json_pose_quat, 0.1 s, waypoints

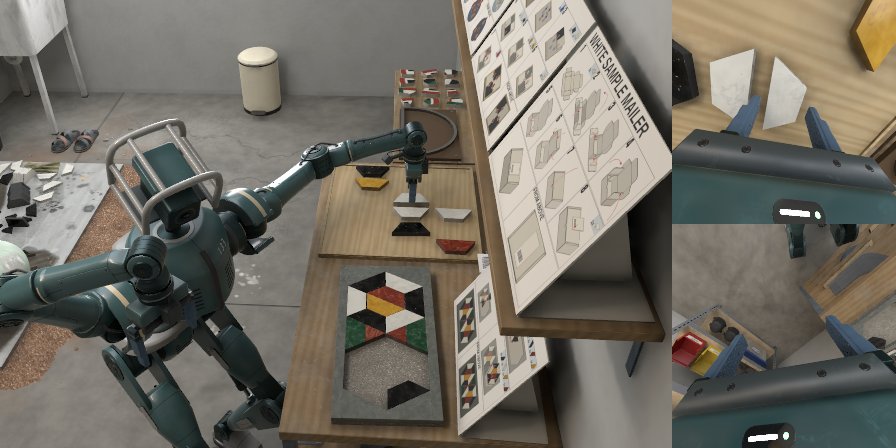R 320 -266 1161, 0 0 -100, 0 100 0, 110. L 240 750 891, -1 0 -100, -57 82 1, 63. Base. Camera 1140 -766 2130, -49 62 -61, 79 61 -3
{"right": {"position": [0.320, -0.266, 1.161], "rotation": [0.000, 0.000, 1.000, 0.000], "gripper": 0.110}, "left": {"position": [0.240, 0.750, 0.891], "rotation": [0.006, 0.297, -0.955, -0.004], "gripper": 0.063}, "base": [0.000, 0.000, 0.000]}

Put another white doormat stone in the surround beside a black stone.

{"left": {"position": [0.239, 0.750, 0.887]}, "base": [0.000, 0.000, 0.001]}
